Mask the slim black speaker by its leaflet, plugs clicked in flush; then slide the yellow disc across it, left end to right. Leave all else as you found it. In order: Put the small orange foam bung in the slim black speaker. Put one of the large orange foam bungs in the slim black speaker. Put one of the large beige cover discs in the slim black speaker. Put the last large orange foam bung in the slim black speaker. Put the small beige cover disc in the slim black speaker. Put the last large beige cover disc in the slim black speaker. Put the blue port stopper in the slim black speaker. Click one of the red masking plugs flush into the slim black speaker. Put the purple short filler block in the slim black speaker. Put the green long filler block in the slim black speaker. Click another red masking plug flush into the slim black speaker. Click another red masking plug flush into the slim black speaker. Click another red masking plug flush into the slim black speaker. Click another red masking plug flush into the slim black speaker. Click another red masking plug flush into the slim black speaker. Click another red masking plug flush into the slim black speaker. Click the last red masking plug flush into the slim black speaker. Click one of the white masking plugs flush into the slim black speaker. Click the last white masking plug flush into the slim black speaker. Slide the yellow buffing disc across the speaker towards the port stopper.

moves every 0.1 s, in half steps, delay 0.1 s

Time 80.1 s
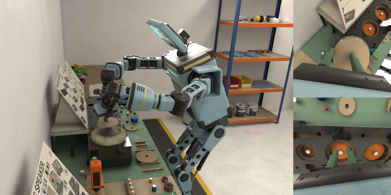C520 R444667660499600500549500413026e472608733 L445645562465585539574500567050e540613548

R602510512500500498540e498502533 L481508606500508500500
R594532512500500498540e499514522 L479506608500508500500
R584556512500500498534e499526512 L479506608502508500500
R568578510 L479510606502508500500
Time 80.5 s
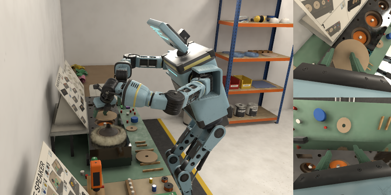C520 R463668662499600500549500413069e471608740 L441646582467585541578500563050e534614553

R554588507 L481512605500508500500e463502534
R538596503 L481516606500508500500e460502540
R526596502500500500500 L479516606501506502500e457504543
R516588502 L479522604500506500500
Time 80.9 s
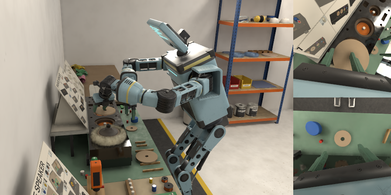C520 R478688664500600500549500413096e472617740 L436649608470585543582500558050e525615560

R508570502 L482524603500508500500
R501540502 L482528603502508500500
L482536601500508500500
L481544596500506500500e464516564
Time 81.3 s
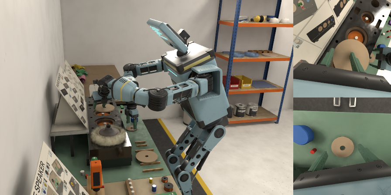C520 R480703665500600500549500413096e473626739 L432655631472585545585500553050e515618572

L483552589500506502500e471518561
L489558565e481524547
L493556539502502500500
L498538516
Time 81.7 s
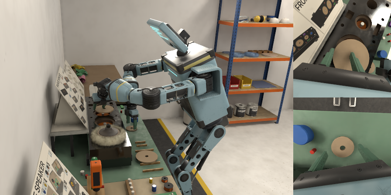C520 R480703665500600500549500413096e473626739 L428666650474585546587500549050e509622585

hold
hold
hold
R502508499 L494502509
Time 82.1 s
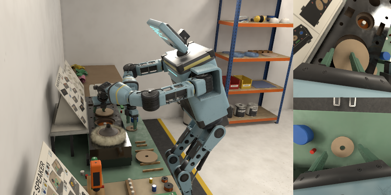C520 R480703665500600500549500413096e473626739 L428671652474585547587500549050e509625587

R502516499 L488504518
R502518499 L487504522
R500516500 L489502520
R500512500 L493508511
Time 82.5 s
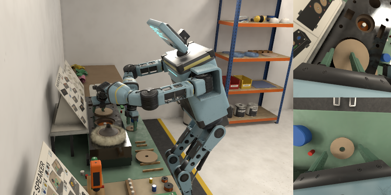C520 R480706664500600500549500413096e473628738 L426671655474585547587500549050e507625591

R500508500 L497512503
L500510498
hold
hold
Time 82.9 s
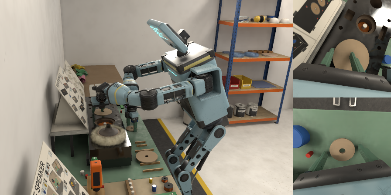C520 R480708664500600500549500413096e474629738 L425673656474585547587500549050e507626593

hold
R500500500500502500460 L500500500498500500510
R500500500500502500460 L500500500498500500507
R500500500500500500460
R500500500500500500460
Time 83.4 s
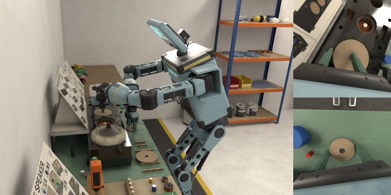C520 R480708664500600500548500412078e474629738 L425673656474585546587500549057e506626593

R500500500500500500490
R500500500500500500490
R500496500500500500490 L500492500
R500488500 L498480501
R500476500e496480499 L498478501
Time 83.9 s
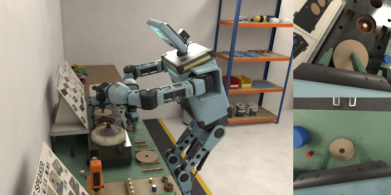C520 R480707664500600500548500412077e474629738 L425672656474585546587500549057e506626593

R502468500
R502470500 L502498500
R500480500
R500488500
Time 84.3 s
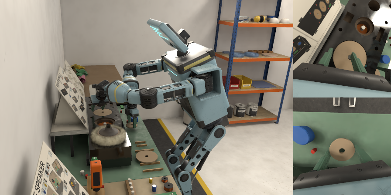C520 R481701664500600500548500412077e473625739 L425670656474585546587500549057e506624593

hold
hold
hold
R498464500 L521490480500506500500
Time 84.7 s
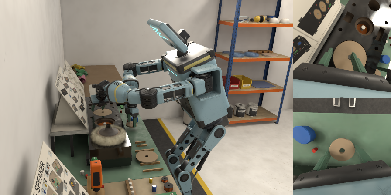C520 R481700665500600500548500412077e473624739 L425670656474585546587500549057e506624593

R496426501 L545480459500512500500
R488402505 L564480439502516500500e539496413
R479400511 L576490430502520500500
R458406521e497442528 L581496427500520500500
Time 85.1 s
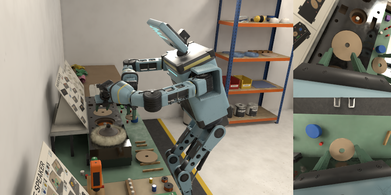C520 R479687665500600500548500412077e472617741 L433667649477585548591500543057e511624581

R439420531e500448535 L581502427500520498500
R423440537 L581500427500522498500
R412460543 L582502425499522498500
R405476547 L582500425499522498500
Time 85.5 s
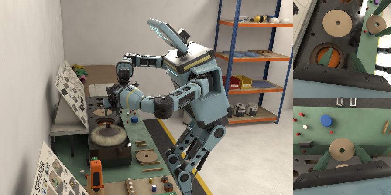C520 R464668672500600500548500412077e471607748 L453666631485585551596501526057e524625563

R402486549 L582502425500522498500
R402494549 L582502425500520498500
R402498549e502496511 L582500425500520500500e576488448
R402508549500498502500e500500502 L583500425500522500500
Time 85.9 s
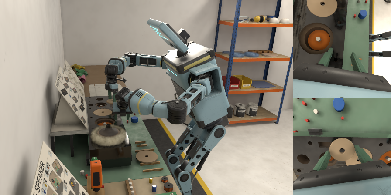C520 R443665683501600500548500412077e472606754 L471666614493585552599501512057e540625550

R407520544e499510496 L582502425500522498500
R433534533 L579514426500520498500
R458540521 L579528426500520498500
R480524508 L577538428499520498500
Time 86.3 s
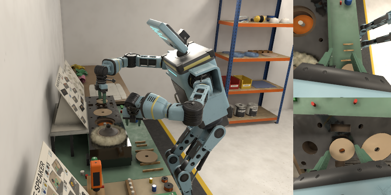C520 R426671692500600500549500413077e472608753 L488668598501585553600501496057e557623541

R496508501 L573548433498520500500
R500500500 L571558437500518500500
L566564438500516498500
L561570441499516498500
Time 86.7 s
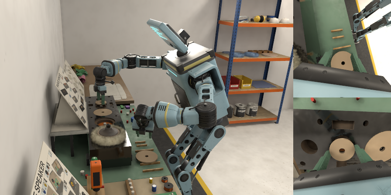C520 R424673692500600500549500413077e472610753 L504680584509585552598501483057e572622537

L556574447498516500500
L542572461500512500500
L529562472500506500500
L513536487
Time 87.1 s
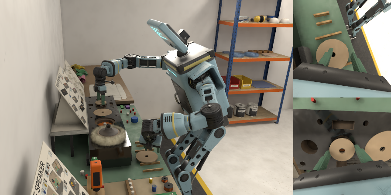C520 R424673692500600500549500413077e472610753 L514693574514585551596501473057e579623537

L505512497
hold
hold
L496508499
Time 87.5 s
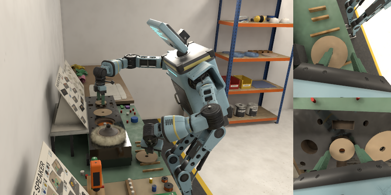C520 R424673692500600500549500413077e472610753 L516698573514585551596501473057e580624537

R500502498 L494514501499502498500
R500506498 L496518501e485502503
R500512500 L498514500500500500500
R502514500 L498510500
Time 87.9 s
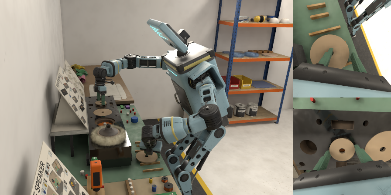C520 R424673692500600500549500413077e472610753 L515701573515585551596499472057e578625537

R502516500 L501508502
hold
L500500500
R500500500
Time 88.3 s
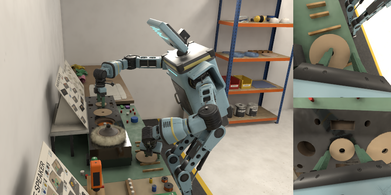C520 R425676692500600500549500413077e472611752 L515702573515585551596500472057e577625537

hold
R500500500500500500510 L500500500500500500485
hold
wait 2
R500498500
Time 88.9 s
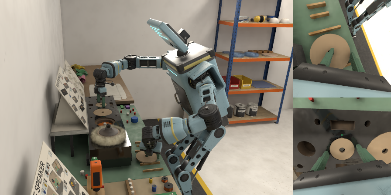C520 R425676692500600500549500413087e472611752 L515702573515585551596500472051e577625537

R500488500 L500494498
R500478502 L500486498
R500484500 L500476500
L500468502
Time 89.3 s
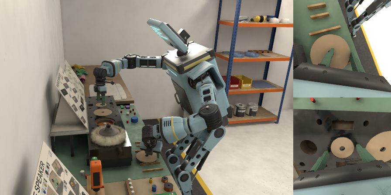C520 R424673692500600500549500413087e472610753 L515700573515585551596500472050e578625537

R500500500 L500472500
L500482500
L498490500
hold
